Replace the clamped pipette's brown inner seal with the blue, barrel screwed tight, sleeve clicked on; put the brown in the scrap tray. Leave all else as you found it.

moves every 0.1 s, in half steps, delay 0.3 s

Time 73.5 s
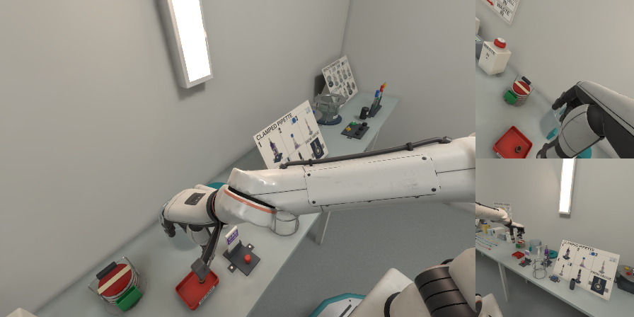C537 R461619325486599509416483551075t520501679i528635680m508561629r486557594l470556584e603549296

hold
hold
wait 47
R517490515500504500500t500510502i500496501
R535480531500510500500t500516502i500491502
R554470546500516500500t500516501i500489501
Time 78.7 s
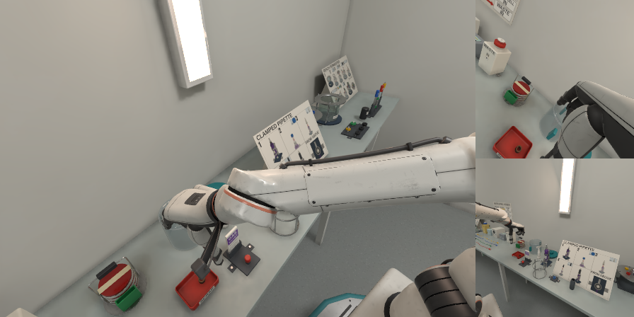C537 R461619325486599509416483551100t521484675i521649676m509562606r486557594l470556584e603549296

R566464556500520500500t500511500i500488501
R574460563500520500500t500511500i500488500
R576462565500520500500t500513500i500488500
R578460565500522498500t500513500i500489500
R578460567500524498500t500510499i500489500
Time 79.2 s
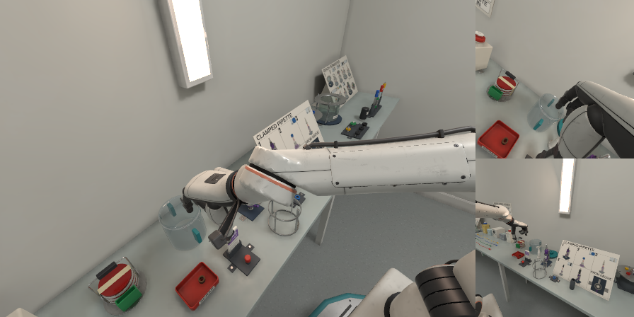C537 R473613337486598511423483561072t522504677i521633678m509562606r486557594l470555584e611549295

R578458567502524498500t500508495i500488497
R578462567502522496500t500509489i500489491
R580466567500522496500t501509484i501488482
R580472567500522498500t500504491i502489483
R584486569498522498500t501504490i502490489
